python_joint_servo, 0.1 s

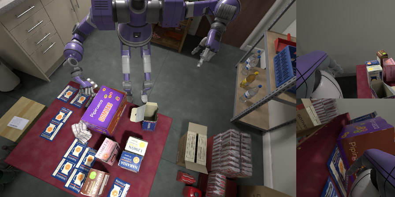R joints -5 38 26 115 87 -42 -98, 405 -363 22, 64 -16 -75, 43 89 18, 58, tips 15 -3 125, 15 97 125, 6 44 74, -10 41 66. L joints 35 96 20 122 106 -51 34, 460 245 391, 15 -46 -87, -96 14 -24, 72, tips 15 12 123, 15 -105 124, 7 -44 74, -10 -40 66. Torso joints 378. Base. Camera 930 -70 877, -49 11 -87, 12 99 7
right.servo_j([-0.089, 0.661, 0.453, 2.006, 1.516, -0.728, -1.706])
right.gripper.move(0.058)
right.move_thumb(0.015, -0.003, 0.125)
right.move_index(0.015, 0.097, 0.125)
right.move_middle(0.006, 0.044, 0.074)
right.move_ring(-0.010, 0.041, 0.066)
left.servo_j([0.610, 1.679, 0.354, 2.137, 1.851, -0.892, 0.598])
left.gripper.move(0.072)
left.move_thumb(0.015, 0.012, 0.123)
left.move_index(0.015, -0.105, 0.124)
left.move_middle(0.007, -0.044, 0.074)
left.move_ring(-0.010, -0.040, 0.066)
torso.move(0.378)
base.move(0.000, 0.000, 0.000)

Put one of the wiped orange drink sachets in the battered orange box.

right.servo_j([-0.087, 0.656, 0.453, 1.997, 1.532, -0.731, -1.715])
right.gripper.move(0.054)
right.move_thumb(0.024, 0.001, 0.126)
left.servo_j([0.608, 1.682, 0.354, 2.136, 1.853, -0.889, 0.598])
left.move_index(0.015, -0.106, 0.124)
